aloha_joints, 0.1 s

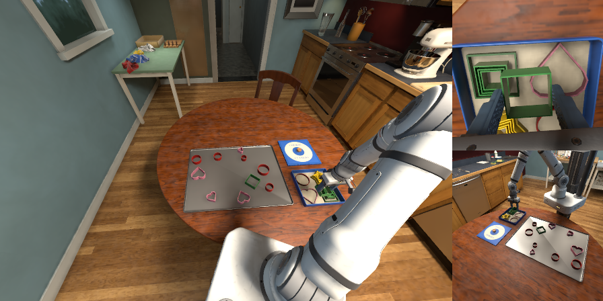R joints 22 35 117 0 28 -47, 493 -173 830, 0 0 -100, -43 90 0, 55. Torso joints 488. Base. Camera -2 175 1517, 62 22 -75, 33 -94 0
[0.381, 0.612, 2.047, 0.003, 0.483, -0.826, 0.50, 0.488, 0.000, 0.000, 0.000]

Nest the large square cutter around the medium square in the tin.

[0.439, 0.664, 1.960, -0.011, 0.512, -0.846, 0.46, 0.488, 0.000, 0.000, 0.000]
